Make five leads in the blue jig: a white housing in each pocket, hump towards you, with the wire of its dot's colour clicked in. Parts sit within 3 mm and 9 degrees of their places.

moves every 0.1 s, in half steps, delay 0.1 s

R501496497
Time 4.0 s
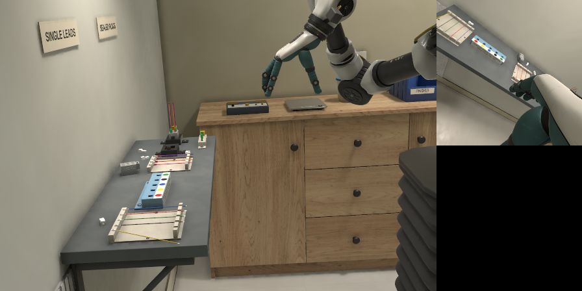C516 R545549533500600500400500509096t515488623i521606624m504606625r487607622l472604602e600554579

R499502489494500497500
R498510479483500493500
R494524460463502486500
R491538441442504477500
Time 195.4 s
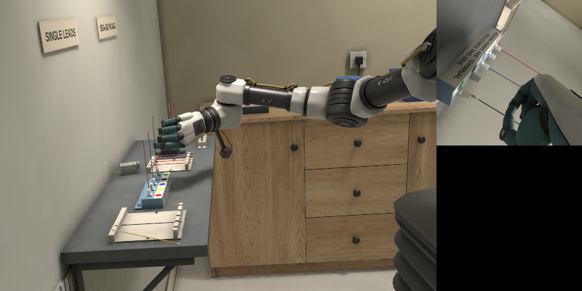C516 R458576532401514501498499400000t518539606i519550608m507544564r490542557l478541552e577556522

hold
hold
R504494499504500499500
R504492499508500499500
R503492497508500499500
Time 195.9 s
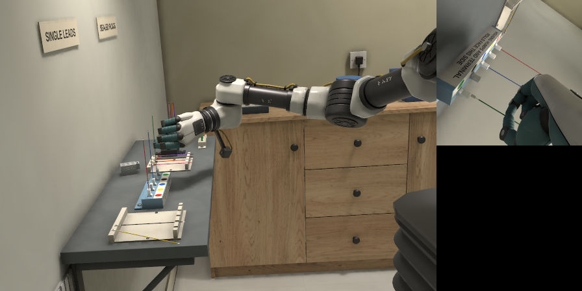C516 R458576532401515502498500400000t518539606i519550608m507544564r490542557l478541552e577556522

R503494497508500497500
hold
hold
hold
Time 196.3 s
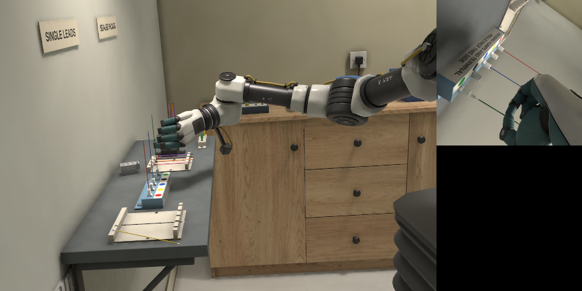C516 R458576532401516502499505400000t518539606i519550608m507544564r490542557l478541552e577556522

R503496497
R503498497501500502500
R503502497
R503506497
R503508497
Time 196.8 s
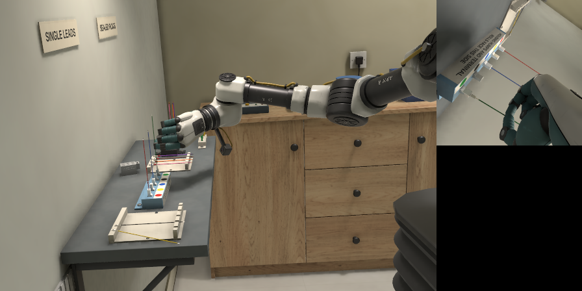C516 R458577532401515502499505400000t518539606i519550608m507544564r490542557l478541552e577556522

R503508497
R503508497
R503506497
R503506497
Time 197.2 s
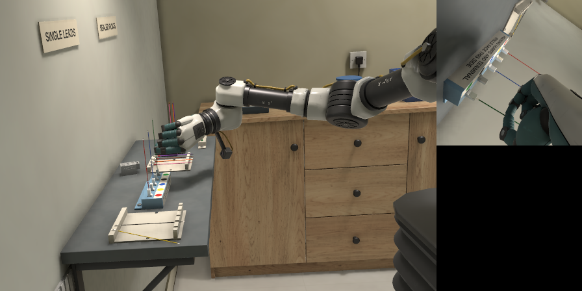C516 R458579532401515502498505400000t518539606i519550608m507544564r490542557l478541552e577557521

R501506497
R502506499
R504504499
R504502499
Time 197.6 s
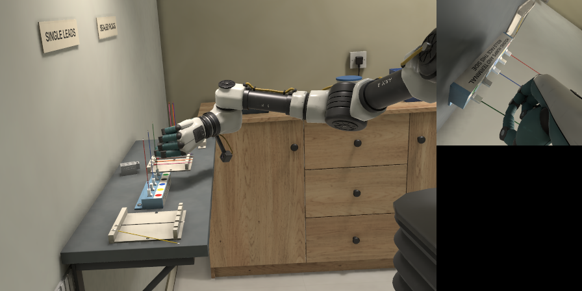C516 R458581532401515502499505400000t518539606i519550608m507544564r490542557l478541552e576558521

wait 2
Rt500503499
Rt500501500i500499500
Rt500499500i500501500
Rt500496500i499503500
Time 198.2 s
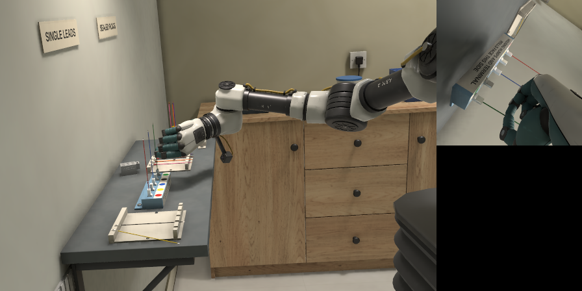C516 R458581532401515502499505400000t518539607i519551608m507544564r490542557l478541552e576558521

Rt500496500i499504500
Rt500499500i499505500m500499503r500499502l500499502
Rm500498504l500499504
R503494497m500499507r500499506
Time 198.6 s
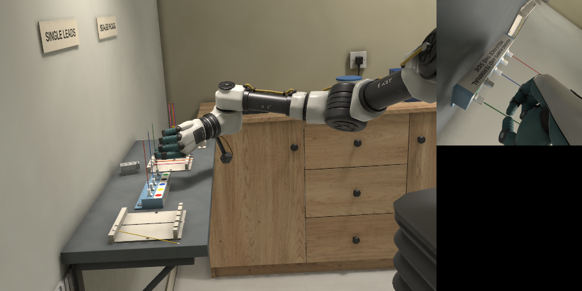C516 R458582532401515502499505400000t518536607i519555608m507544566r490541558l478541553e576558521

Ri500501500r500499505l500500503
Rt499500500m500501504r500500504
Rm500500502r500500502l500500502
Rm500500502r500500502
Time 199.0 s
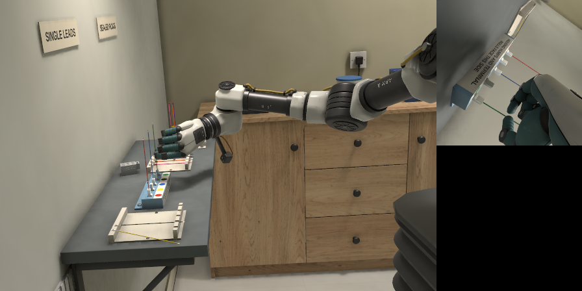C516 R458581532401515502499505400000t518537606i519557608m507543572r490541564l478540557e576558521

hold
hold
Rt500505500i500495500m500501501r500500501l501499502
hold
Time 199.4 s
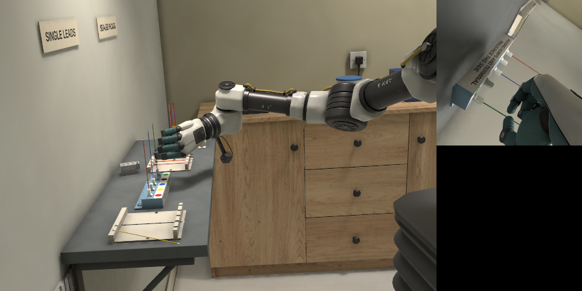C516 R458581532401515502499505400000t517537606i519557608m507543574r490540565l478540558e576558521

Ri501495500l501499501
Rt500501499i500498499
R503496497500504500500t501502498i501497498m500500497r500500497l500500498
R503498497502508499500i501497498l500500497
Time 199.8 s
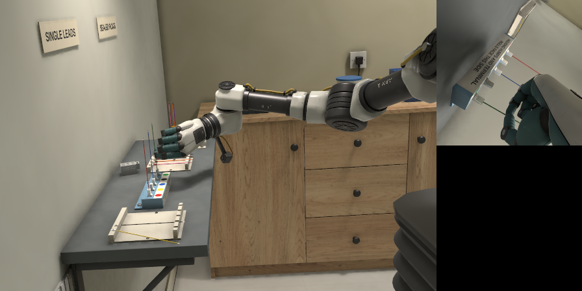C516 R458581532401515502498505400000t517541607i519553608m507544574r490540566l479539560e577558521

R503500497m500500497r500500497
R503502497500504500500t501508496i501492496m500500497r500501498l500501498
R503504497t502513492i502488492m500500497r500500497l500501498
R503506497t502516490i503486490m500500497l501501498
